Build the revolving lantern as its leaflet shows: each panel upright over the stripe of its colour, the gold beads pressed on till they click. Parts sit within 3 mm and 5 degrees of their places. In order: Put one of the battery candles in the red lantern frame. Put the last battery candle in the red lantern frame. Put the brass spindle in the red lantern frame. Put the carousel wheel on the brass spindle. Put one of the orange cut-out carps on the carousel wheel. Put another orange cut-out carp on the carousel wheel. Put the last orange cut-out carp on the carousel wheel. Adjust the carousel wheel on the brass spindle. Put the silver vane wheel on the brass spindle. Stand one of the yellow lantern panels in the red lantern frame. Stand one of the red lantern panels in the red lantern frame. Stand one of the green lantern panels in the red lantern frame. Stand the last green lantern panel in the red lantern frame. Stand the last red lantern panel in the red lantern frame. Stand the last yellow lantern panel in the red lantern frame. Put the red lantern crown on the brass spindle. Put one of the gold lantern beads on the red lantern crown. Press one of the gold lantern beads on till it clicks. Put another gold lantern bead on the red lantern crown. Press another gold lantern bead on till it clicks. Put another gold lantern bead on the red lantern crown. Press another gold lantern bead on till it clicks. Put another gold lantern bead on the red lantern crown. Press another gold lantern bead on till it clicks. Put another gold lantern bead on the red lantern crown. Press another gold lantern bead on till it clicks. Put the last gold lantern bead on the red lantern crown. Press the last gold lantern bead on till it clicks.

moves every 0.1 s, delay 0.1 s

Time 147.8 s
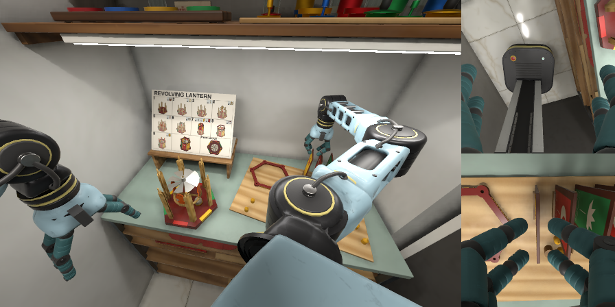C539 R596617404506600506593497463018t519483631i519517631m481518631r481483631e584555324 L435587294500600500550500587112t519566631i519434631m481434631r481566631e412545222 E440539

hold
R500507499e499506503
R500515500e498508504
R500522500e496511506
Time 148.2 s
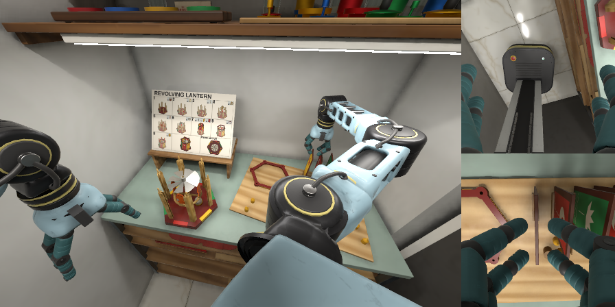C539 R597618404506600506593497463018t519483631i519517631m481518631r481483631e584556325 L435587294500600500550500587112t519566631i519434631m481434631r481566631e412545222 E440539

R500523500
R500517499
hold
hold
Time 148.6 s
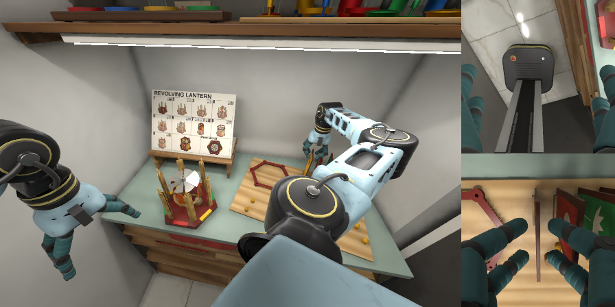C539 R596625405506600506593497463018t519483631i519517631m481518631r481483631e583558325 L435587294500600500550500587112t519566631i519434631m481434631r481566631e412545222 E440539

Rt500505500i500496500m500495500r500505500
hold
Rt500505500i500496500m500495500r500505500
Rt500505500i500496500m500495500r500505500
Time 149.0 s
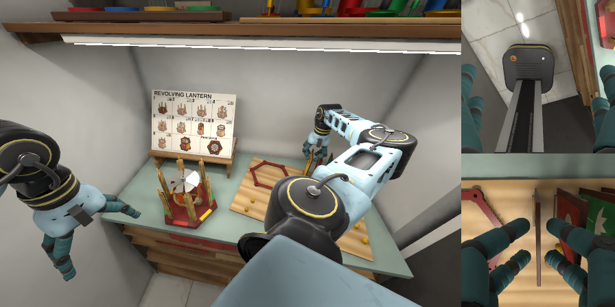C539 R596626405506600507593497463011t519487631i519514631m481514631r481486631e583558326 L435587294500600500550500587112t519566631i519434631m481434631r481566631e412545222 E440539

Rt500505500i500496500m500495500r500505500
Rt500505500i500496500m500495500r500505500
R500499498t500505500i500496500m500495500r500505500
Rt500501500i500495500m500499500r500505500
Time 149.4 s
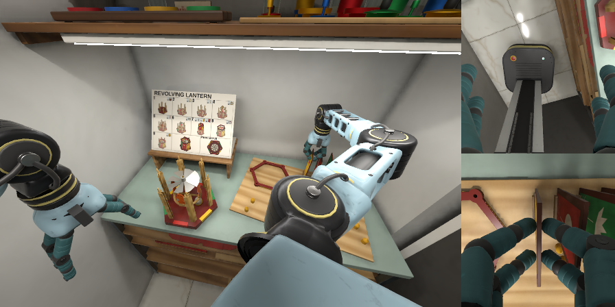C539 R596626405506600507593497463002t519492632i519510631m481509631r481491632e583558325 L435587294500600500550500587112t519566631i519434631m481434631r481566631e412545222 E440539

Rt500506497i500492497m500492496r500508496
Rt500515492i500478488m500477487r500522487
Rt500524485i500467476m500465475r500533475
Rt500525483i500465473m500463472r500535472
